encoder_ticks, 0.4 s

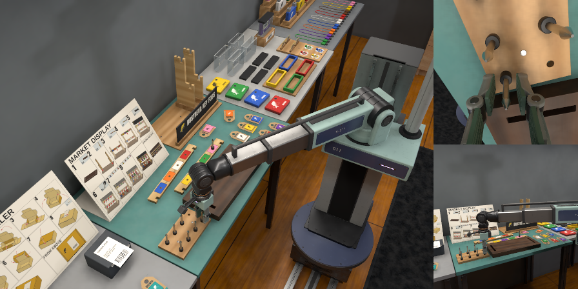R joints 35 86 147 125 0 -87 -20, 650 -418 843, 0 0 -100, -25 -97 0, 26. Torso joints 626. Base. Camera 1497 107 2148, -64 -35 -68, -48 87 0
2444,3032,147,125,2046,1064,1820,26,626,0,0,2048

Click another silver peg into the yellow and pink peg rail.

2444,3031,147,125,2046,1065,1820,0,626,0,0,2048
